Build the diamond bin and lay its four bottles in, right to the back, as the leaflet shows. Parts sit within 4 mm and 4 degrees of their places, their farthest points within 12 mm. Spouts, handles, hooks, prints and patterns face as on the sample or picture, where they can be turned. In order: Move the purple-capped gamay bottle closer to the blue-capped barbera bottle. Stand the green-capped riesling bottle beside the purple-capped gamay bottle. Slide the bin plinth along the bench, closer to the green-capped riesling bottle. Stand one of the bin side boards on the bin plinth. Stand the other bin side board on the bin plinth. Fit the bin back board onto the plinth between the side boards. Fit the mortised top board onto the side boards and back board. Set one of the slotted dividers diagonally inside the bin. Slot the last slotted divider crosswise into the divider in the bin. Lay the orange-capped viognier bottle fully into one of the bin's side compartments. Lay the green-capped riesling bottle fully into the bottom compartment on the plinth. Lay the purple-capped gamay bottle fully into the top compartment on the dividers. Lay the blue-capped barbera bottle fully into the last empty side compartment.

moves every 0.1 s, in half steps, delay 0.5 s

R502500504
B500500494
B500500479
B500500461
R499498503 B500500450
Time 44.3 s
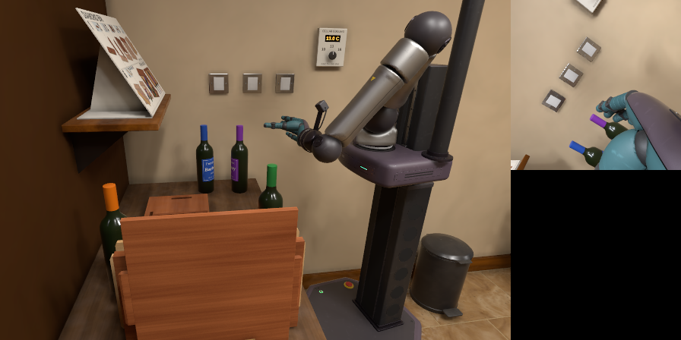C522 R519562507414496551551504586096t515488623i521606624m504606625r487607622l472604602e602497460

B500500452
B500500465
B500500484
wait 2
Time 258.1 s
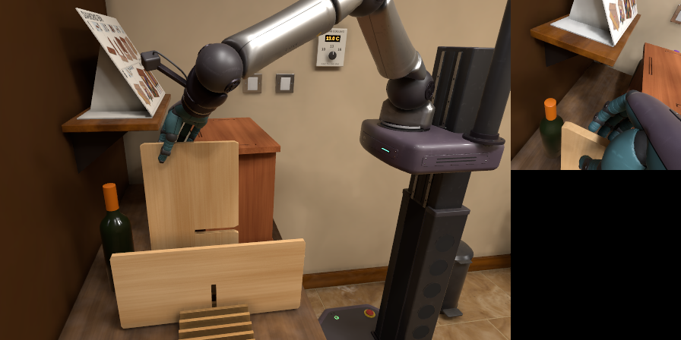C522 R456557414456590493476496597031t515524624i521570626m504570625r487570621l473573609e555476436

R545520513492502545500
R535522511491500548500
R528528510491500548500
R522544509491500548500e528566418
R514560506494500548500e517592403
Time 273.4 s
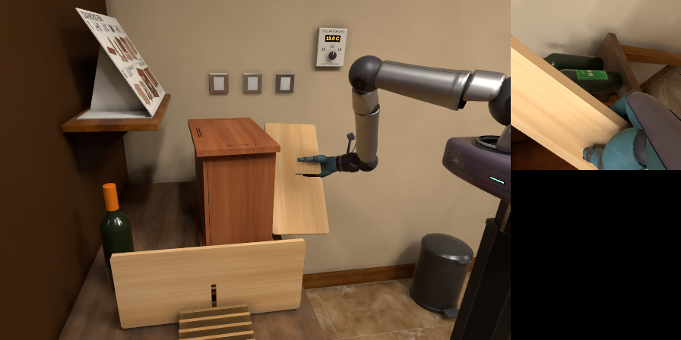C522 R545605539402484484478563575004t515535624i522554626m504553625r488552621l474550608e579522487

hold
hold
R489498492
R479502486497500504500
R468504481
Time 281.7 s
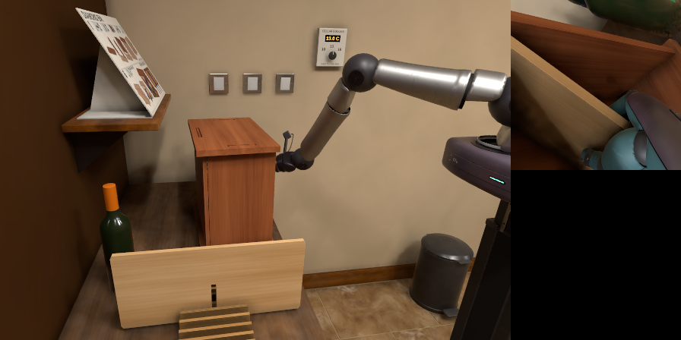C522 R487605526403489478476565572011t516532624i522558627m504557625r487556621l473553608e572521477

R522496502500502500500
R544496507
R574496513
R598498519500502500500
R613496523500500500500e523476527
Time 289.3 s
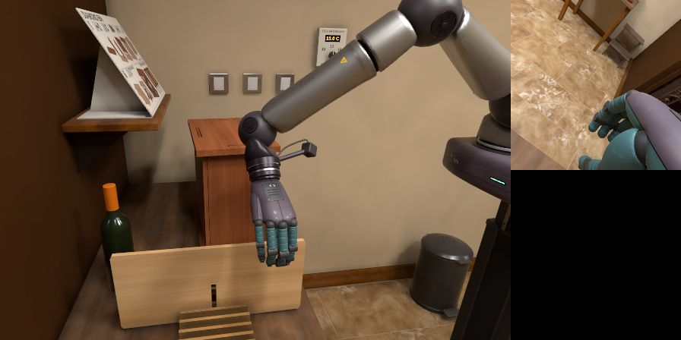C522 R514595382501600500526499403032t516523624i521570626m504570625r487570622l473572609e573491404

B527454500
B523460500
B517472500
B508487500
hold
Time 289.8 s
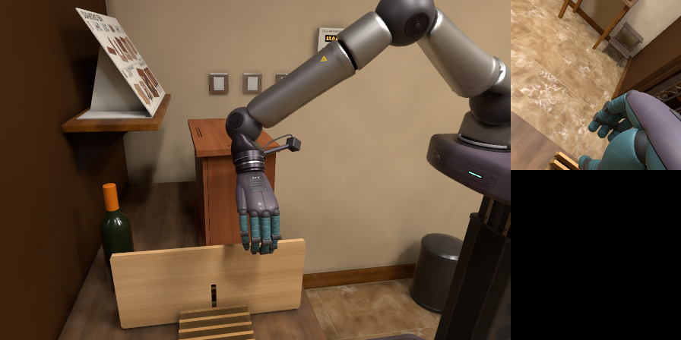C522 R505595394501600499526499403032t516523624i521570626m504570625r487570622l473572609e566491413

hold
hold
hold
hold
hold
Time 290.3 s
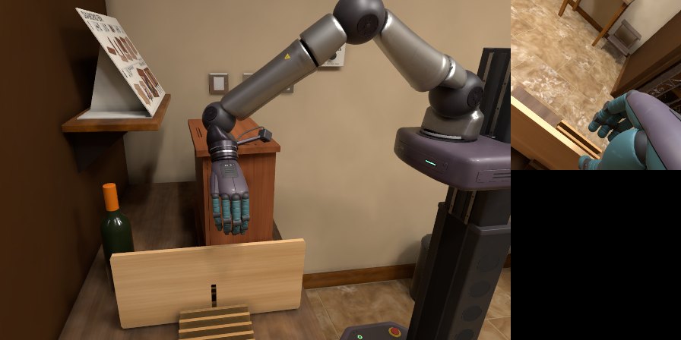C522 R493595408501600499526499403032t516523624i521570626m504570625r487570622l473572609e553490428

hold
hold
R507500505
R511502508501498502500
hold
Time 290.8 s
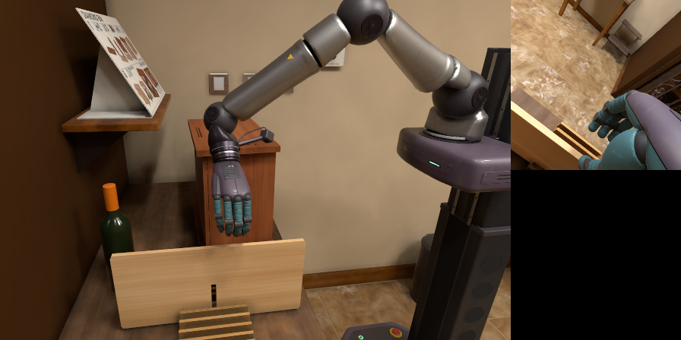C522 R494595406501600499526499403032t516523624i521570626m504570625r487570622l473572609e553491428

hold
hold
hold
hold
hold
R503500505
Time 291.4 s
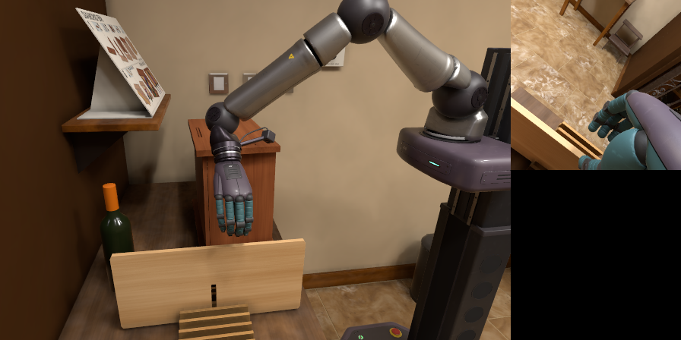C522 R495595407500600500526500404032t516523624i521570626m504570625r487570622l473572609e554490428

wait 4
R501514502
R503530501
R502548499
R502560499
R500572500
R501582502
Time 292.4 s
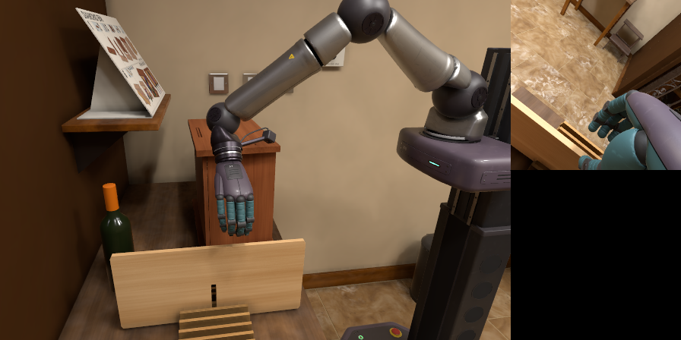C522 R495595408500600500526500404032t516523624i521570626m504570625r487570622l473572609e554490428

R501588502
R504590503
R504580503
R502566504
R501548502
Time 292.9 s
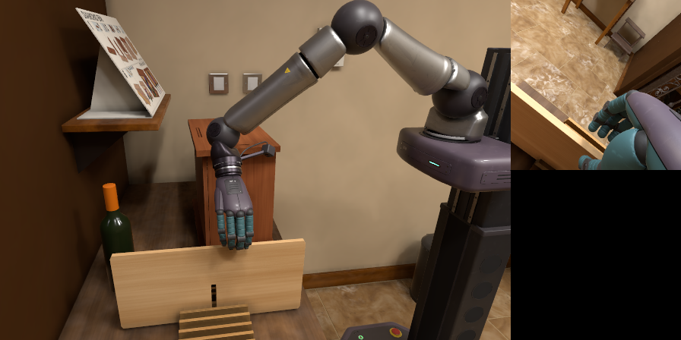C522 R495607407500600500527500404032t516523624i521570626m504570625r487570622l473572609e549499427

R501536502
R503520501
hold
hold
R501500502t499505500i500494500m500495500r500495500l500495500
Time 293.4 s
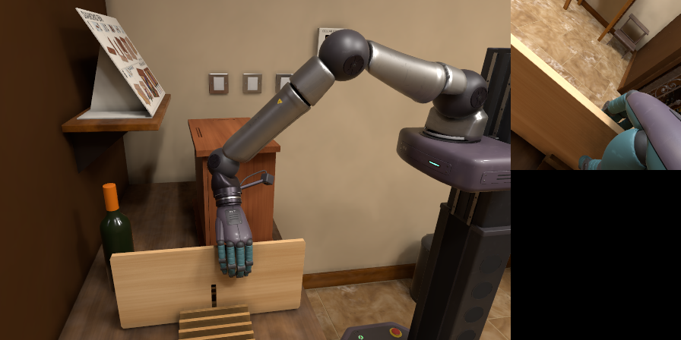C522 R495623407500600500527500404032t516523624i521570626m504570625r487570622l473572609e546509427

R501500502
Ri500494500m500495500r500495500l500495500
Rt500504500i500494500m500495500r500495500l500495500
Rt500504500i500494500m500495500r500495500l500495500
Rt500504500i500494500m500495500r500495500l500495500
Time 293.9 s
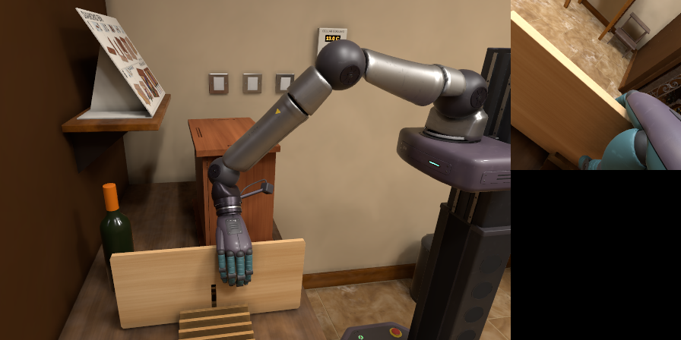C522 R495628407500600500526500404032t516523624i521570626m504570625r487570622l473572609e545513428

Rt500504500i500494500m500495500r500495500l500495500
Rt500504500i500494500m500495500r500495500l500495500
Rt500504500i500498499m500495500r500494500l500495500
Rt500500499m500495500r500494500l500495500
Rm500495500r500495500l500495500
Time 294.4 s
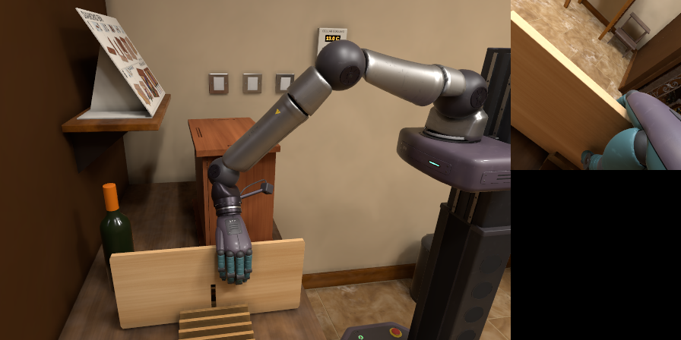C522 R495628407500600500526500404015t515531624i521560626m504561625r487562622l473564609e545513428

Rt501509497i500494498m500498499r500495500l500495500
Rt503528490i499485495m501495497
Rt506542479i498478490m501491494r501494497
R501494502t506545474i498476487m501489493r502492496
R503478501i498474486m501488493r502491495l500499500
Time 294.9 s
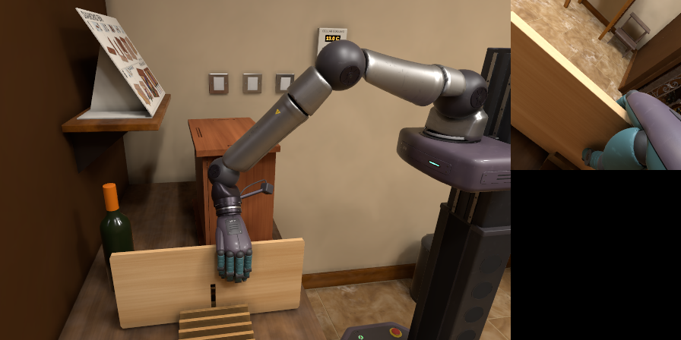C522 R495628407500600500526500404008t515533624i521557625m504555626r487553622l473556609e545513428

R503456501t506543475i497474487
R501428502e514446502
R502410504r501492496e517436502
R502400504e522430502
R501400502e524432499
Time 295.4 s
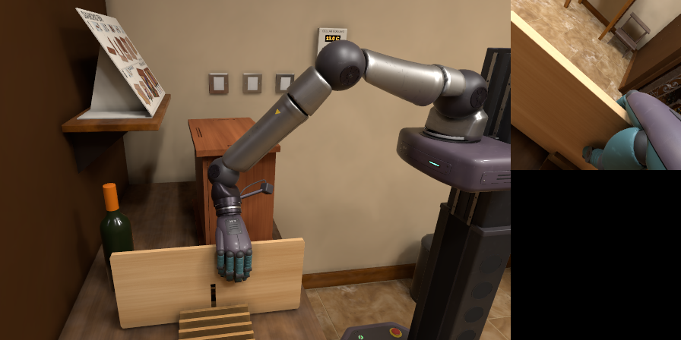C522 R495628407500600500527500404004t516536624i522555625m504554625r488552622l473552609e545513428

R503410501
R501426502
R501452502
hold
hold
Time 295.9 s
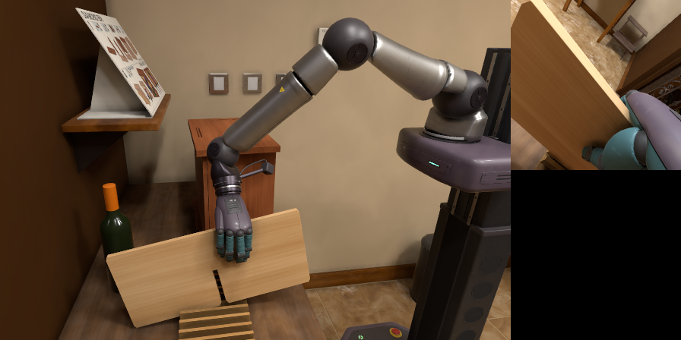C522 R495613407501600500527500404004t516535624i521554626m506553625r487551622l473551609e548503428

hold
Rt504544474i498474486m499490495r501495498
hold
R512494510500498504500
R527490522500494509500
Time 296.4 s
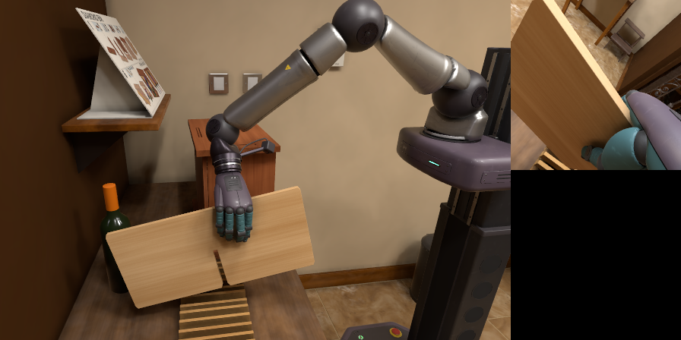C522 R495602407501600500526500404004t517535624i521555626m506553624r487549621l473551609e551494427

R550484544499488516500
R574478565500480522500
R594474582500476527500
R606472592501472529500
R609474597500472531500
R608478600500472531500t503544474m500491495
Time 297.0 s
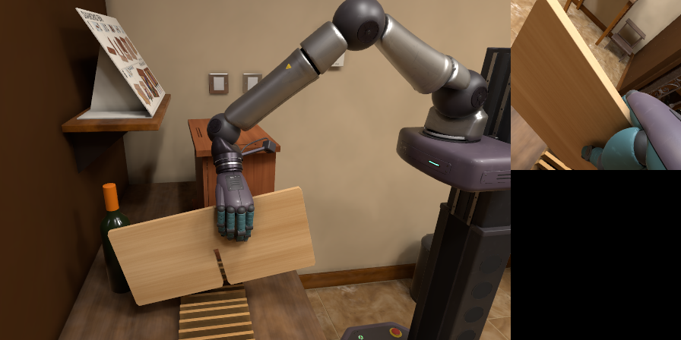C522 R496601408500600500527500404003t517535624i520555626m505552625r488549621l473551609e552493427

R606484605498472535500e545434565
R603488607496474536500e539446575
R598494611494476537500e530456584
R596498615493476539500
R592504617490478541500
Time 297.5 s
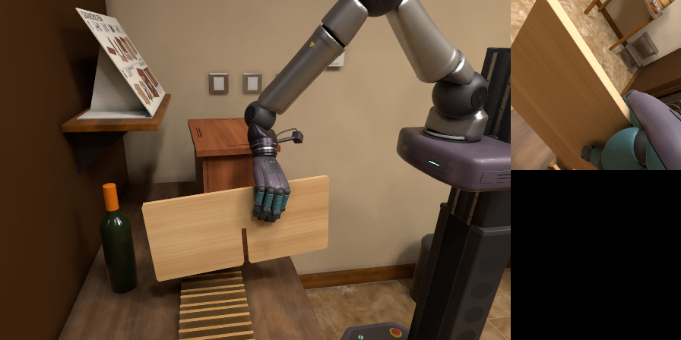C522 R514597424482598499542507410003t517535624i521555626m505552625r488549621l473551609e561476433

R588510619488478542500
R582518620486480543500t502544474i498473485
R576522621485482544500
R571528619483484545500
R566530619481486546500
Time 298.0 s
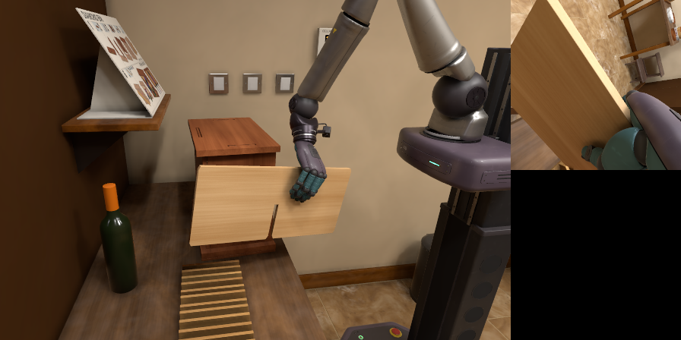C522 R534595446459591491555517418003t517535624i521555626m504552624r488549621l473551609e569464448

R561534617481486546500
R556536617482488548500
R549538617485490549500t502544474i497474486m501492496r501493497
R539540615489492548500
R528542614492494549500
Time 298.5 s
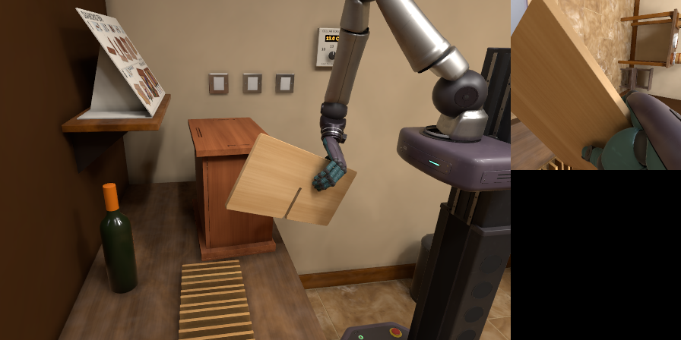C522 R550599471436573476559527424003t516535624i522554625m504553625r487550622l473551609e567468473

R517544611496498549500
R503546606498502548500
R494548602501506549500
R483548597503508550500
R474548592507510548500
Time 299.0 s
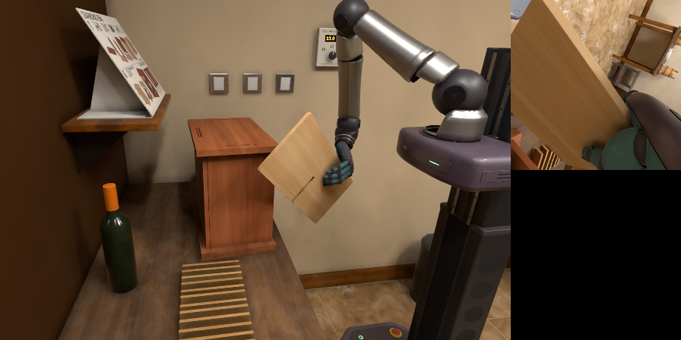C522 R560606495419545462555537425003t516535624i522554625m504553625r487550622l473551609e569487506

R467548589509512547500
R462548587509514547500t502544475r503490495
R460546584508514546500
R455542578507514544500
R451532557506512533500
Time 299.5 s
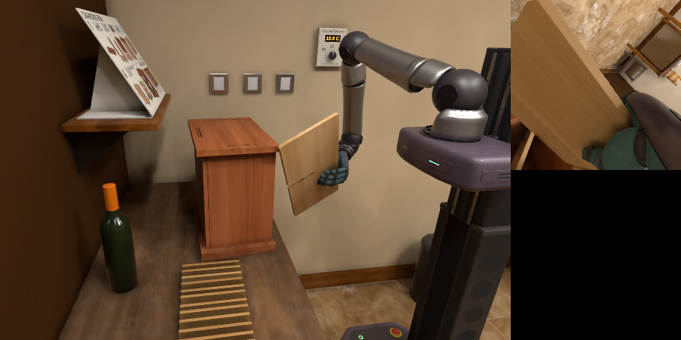C522 R560615518408514462539553424004t516535624i522554625m504553625r487551623l473551609e582508527

R447520528504508521500
R455506505
R470500495
hold
hold
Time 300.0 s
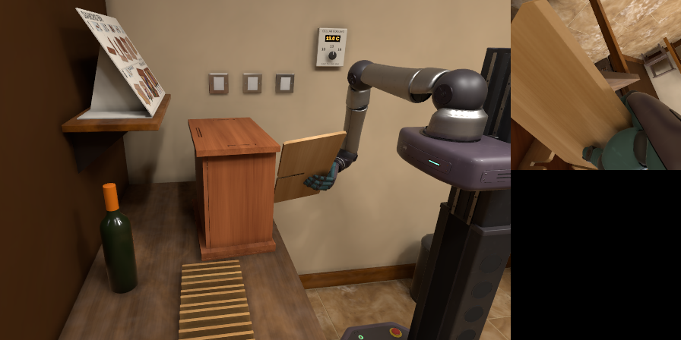C522 R552624536406485470513566426004t515535624i522554625m504553625r488552623l473551609e593530536

hold
hold
hold
R501496497
R502496495
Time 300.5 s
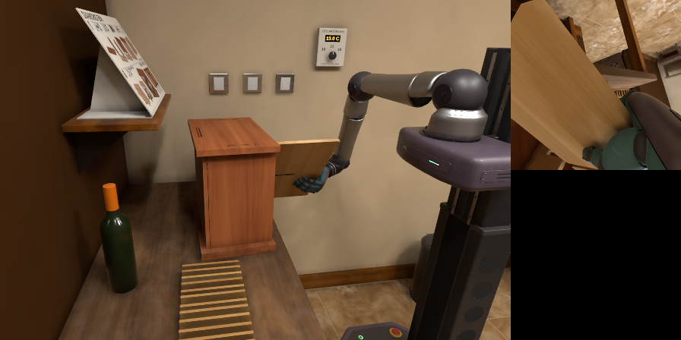C522 R544626540407477473504569427004t515535624i522554625m504553625r488552623l473551609e594536536

hold
hold
R501496497498500501500
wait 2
R500496500502498499500l501499500
R500496500508496498500
R500494500512494496500
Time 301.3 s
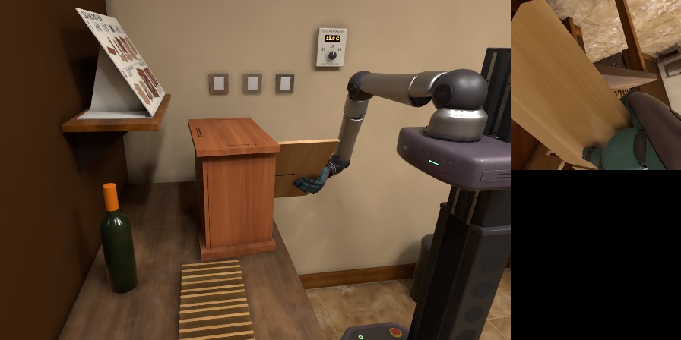C522 R544626540407477473504568427004t515535624i522554625m504553625r488552623l473551609e594536536

R499494498512494496500l501498499
R500494500508496498500
R499496498
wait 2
R490494494
R480492488501502502500
